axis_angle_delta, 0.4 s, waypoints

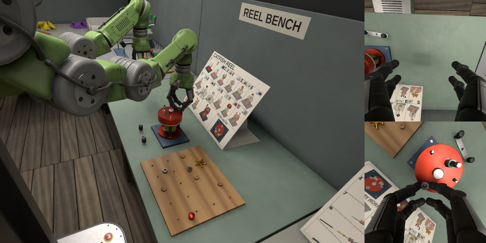R 533 160 130, -1 0 -100, -75 66 0, 13, tips 18 -14 146, 18 14 146, -18 8 144, -18 -8 143. L 446 401 203, 0 0 -100, -1 100 0, 108, tips 18 62 147, 18 -62 146, -18 -62 147, -18 62 147. Base. Camera 191 -527 588, 38 73 -57, 90 -42 6

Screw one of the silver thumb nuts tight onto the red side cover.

right position: 0.6 -1.6 0.0; rotation: 0.00 -0.01 -1.00 55.3; gripper: 0.0; thumb: 0.0 1.4 -0.6; index: 0.0 -1.9 -0.8; middle: 0.0 -1.2 -0.5; ring: 0.0 1.1 -0.5
left position: 0.0 0.0 0.0; thumb: 0.1 0.0 0.0; index: 0.0 0.0 0.1; middle: 0.0 0.0 0.0; ring: 0.0 0.1 0.0
base: 0.0 0.0 0.0
